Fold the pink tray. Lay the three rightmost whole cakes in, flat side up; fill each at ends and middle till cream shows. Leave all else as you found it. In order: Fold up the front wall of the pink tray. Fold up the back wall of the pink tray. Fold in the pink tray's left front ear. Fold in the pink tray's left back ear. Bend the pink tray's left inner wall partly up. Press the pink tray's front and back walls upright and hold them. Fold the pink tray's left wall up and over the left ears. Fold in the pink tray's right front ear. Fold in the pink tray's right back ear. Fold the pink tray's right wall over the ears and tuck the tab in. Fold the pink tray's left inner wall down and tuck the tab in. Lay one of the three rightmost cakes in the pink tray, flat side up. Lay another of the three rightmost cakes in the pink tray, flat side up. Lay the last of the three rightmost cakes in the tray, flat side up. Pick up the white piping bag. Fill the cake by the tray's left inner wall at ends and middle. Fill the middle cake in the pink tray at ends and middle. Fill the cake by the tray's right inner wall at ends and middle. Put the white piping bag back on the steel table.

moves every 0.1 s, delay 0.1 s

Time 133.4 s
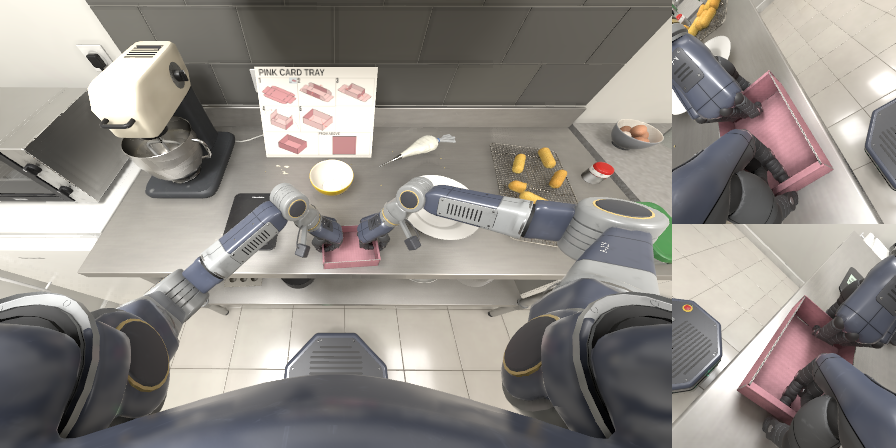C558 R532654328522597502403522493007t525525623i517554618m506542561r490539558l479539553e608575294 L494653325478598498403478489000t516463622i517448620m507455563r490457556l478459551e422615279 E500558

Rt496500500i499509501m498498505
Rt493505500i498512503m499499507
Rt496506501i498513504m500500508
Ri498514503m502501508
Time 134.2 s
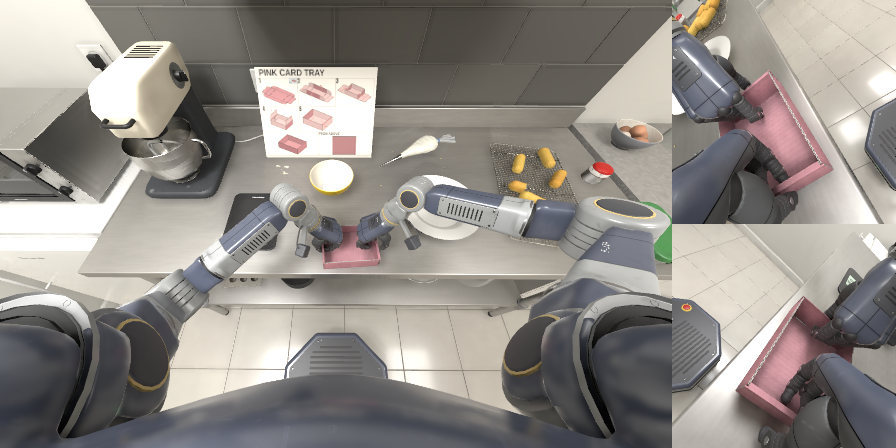C558 R532654328522597503403522493017t522521623i516566618m507540566r490538559l479538554e608574295 L494653325478598498403478489000t516463622i517448620m507455563r490457556l478459551e422615279 E500558

Rm498500498 Lt504489496i500499501m499504500r500503502l501502503
Ri498514502m497497495 Lt512520501i499493500
Rm497497495 Lt512521501m499504501r500503502l502502503
Rm497496496 Lt512522500i499493500m499503502r500503501l502502502
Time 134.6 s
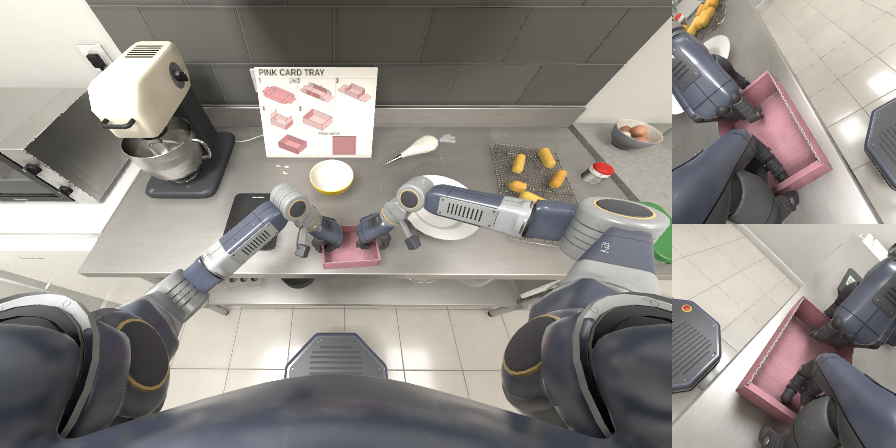C558 R532654328522598502403522493018t522521623i516566618m506543566r490538559l479538554e609575294 L494654325478598498403478489000t517463622i517447620m506457563r490459557l479460552e422615279 E500558

Rm498496497 Lt501510499i499493499m499503504r500502501
R501505499i498513502m501497499 Lt495499500i499493499m499502506
Ri498514502m503499502 Lt493495500i499492500m500501507
Rm503503505 Lt495495501i498488503m500500508
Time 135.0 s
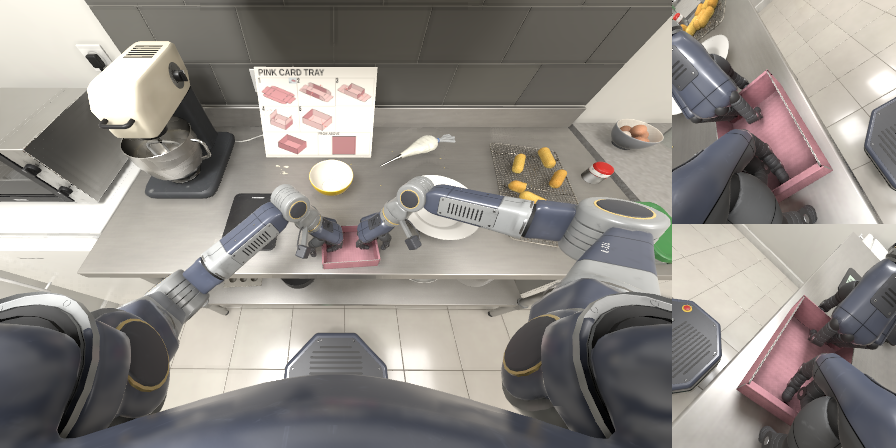C558 R532654328522598502403522493017t522521623i516568617m503538561r490538559l479538554e608575294 L494654325478597498403478489020t528485623i517441618m505460561r491462559l480462554e422615279 E500558

Ri498513502m503504505 Li498486503m501499508
Ri498513502m502504504 Li498486503m501498507
Ri498513502m501504505 Lt500499500i498486503m502498504
Rm499502505 Li498486503m501499499
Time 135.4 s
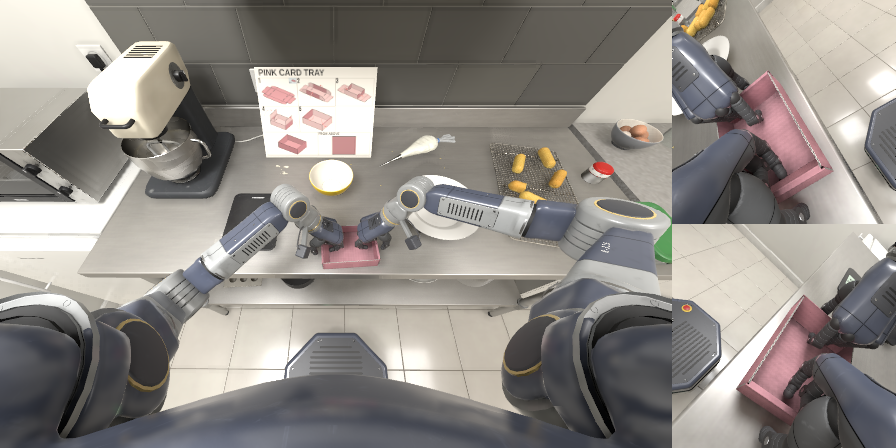C558 R532654328522598502403522493021t522521623i515572617m507541563r490538559l479538554e608575294 L494654325478597498403478489018t522480624i516433618m506460568r491462559l480462555e422615279 E500558

Ri498511502m497500504 Li498486502m501501494
Ri499509502m497497503 Lm499500493
Ri499508502m497495499 Lm498500493
R502505499499500500500i499506502m497494498 L497505499i498486502m497502495
